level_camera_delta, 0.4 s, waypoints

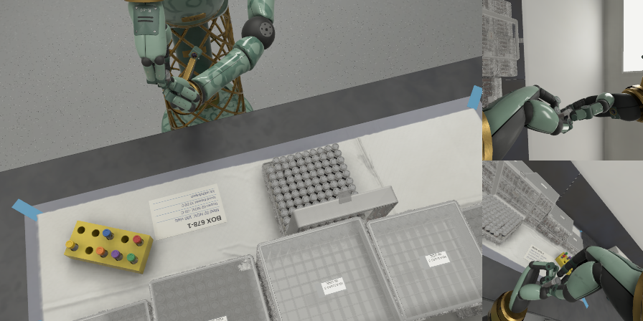R -129 513 401, 0 100 1, -5 1 -100, 8, tips 12 24 105, 13 54 105, 5 36 62. L -139 512 386, -53 -83 -18, -63 24 74, 0, tips 14 -36 102, 15 -35 56, 5 -34 51. Camera 705, -2 90 44, 100 2 0

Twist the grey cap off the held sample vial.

R501500502501500500492t501510497i501491498m500500499 L500500500501500499500t500479491i500506498m501504499
